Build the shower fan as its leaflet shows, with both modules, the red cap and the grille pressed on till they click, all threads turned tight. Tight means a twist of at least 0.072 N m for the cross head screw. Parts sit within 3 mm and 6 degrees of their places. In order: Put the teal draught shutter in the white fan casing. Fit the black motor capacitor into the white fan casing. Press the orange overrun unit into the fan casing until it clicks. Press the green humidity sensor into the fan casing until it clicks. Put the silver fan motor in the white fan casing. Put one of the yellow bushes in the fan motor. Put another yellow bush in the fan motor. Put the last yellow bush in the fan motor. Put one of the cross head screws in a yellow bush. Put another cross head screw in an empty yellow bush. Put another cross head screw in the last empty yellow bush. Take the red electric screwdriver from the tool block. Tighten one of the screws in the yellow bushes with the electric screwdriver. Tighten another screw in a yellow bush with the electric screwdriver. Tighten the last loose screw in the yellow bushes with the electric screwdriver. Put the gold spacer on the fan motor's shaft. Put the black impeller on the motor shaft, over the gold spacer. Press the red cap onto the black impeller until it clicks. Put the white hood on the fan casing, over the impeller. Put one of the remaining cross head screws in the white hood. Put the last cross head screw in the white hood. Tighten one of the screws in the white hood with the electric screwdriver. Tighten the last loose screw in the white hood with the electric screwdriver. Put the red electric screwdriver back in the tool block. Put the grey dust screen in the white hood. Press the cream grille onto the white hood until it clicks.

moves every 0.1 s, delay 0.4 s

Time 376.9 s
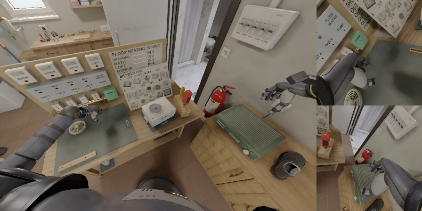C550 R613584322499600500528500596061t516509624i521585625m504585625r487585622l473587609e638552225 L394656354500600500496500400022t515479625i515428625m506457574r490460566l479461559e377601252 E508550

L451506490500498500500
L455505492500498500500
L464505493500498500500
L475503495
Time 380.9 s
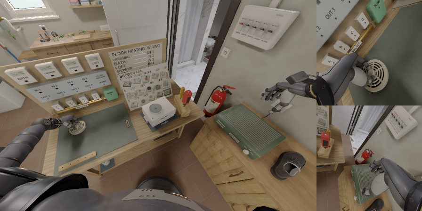C550 R613584322499600500528500596061t516509624i521585625m504585625r487585622l473587609e638552225 L351671346500600500504500400010t515471625i515436626m507456567r490460560l479460555e375597251 E508550

L543487508499503500500
L548489509499503500500
L550490510500503500500
L550489509
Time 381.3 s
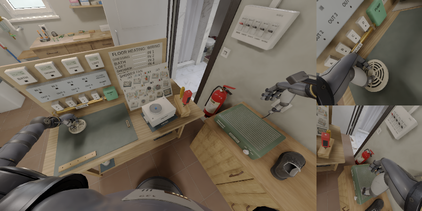C550 R613584322499600500528500596061t516509624i521585625m504585625r487585622l473587609e638552225 L355666347500600500504500400010t515471625i515436626m507456564r490459557l478460552e373595249 E508550

L550489509500502500500
L550488509500503500500
L550489509500503499500
L549489510500503499500
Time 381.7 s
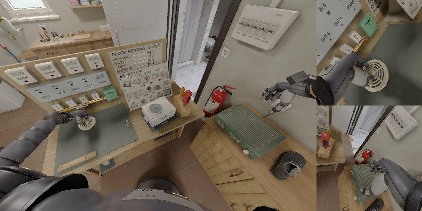C550 R613584322499600500528500596061t516509624i521585625m504585625r487585622l473587609e638552225 L375661350500600500500500400010t515471625i515436626m507455563r490458556l478459551e373595249 E508550

L550489510500503499500
L550489509500503500500
L550489509500503500500
L550489509500503500500
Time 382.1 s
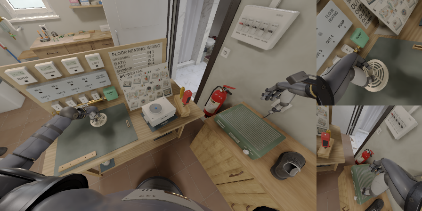C550 R613584322500600500528500596061t516509624i521585625m504585625r487585622l473587609e638552225 L396657354500600500497500400010t515471625i515436626m507455563r490458556l478459551e377601252 E508550

L549489509500503500500
L549489509
L550489509500502499500
L550488509500503500500
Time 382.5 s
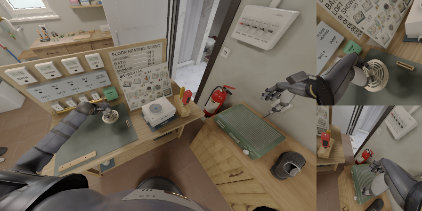C550 R613584322500600500528500596061t516509624i521585625m504585625r487585622l473587609e638552225 L418652358500600500492500400010t515471625i515436626m507455563r490458556l478459551e384608260 E508550

L550488510500503500500
L549489510500503500500
L549490509500503500500
L550490509501503500500
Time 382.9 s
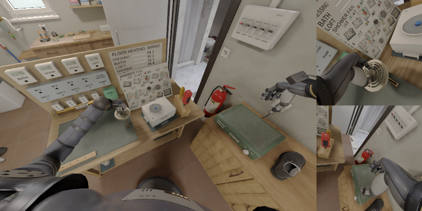C550 R613584322500600500528500596061t516509624i521585625m504585625r487585622l473587609e638552225 L440647362500600499489499401010t515471625i515436626m507455563r490458556l478459551e395614271 E508550

L550493509501503500500
L550495509
L549497509500502499500
L547499508500503499500
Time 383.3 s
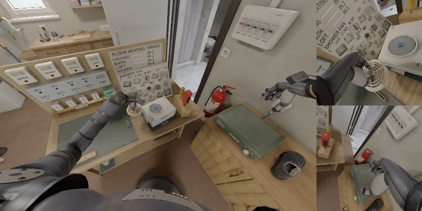C550 R613584322500600500528500596061t516509624i521585625m504585625r487585622l473587609e638552225 L461643366500600499484499401010t515471625i515436626m507455563r490458556l478459551e409618282 E508550

L538501507
L526503505500501500500
L514503502500501500500
L505501501
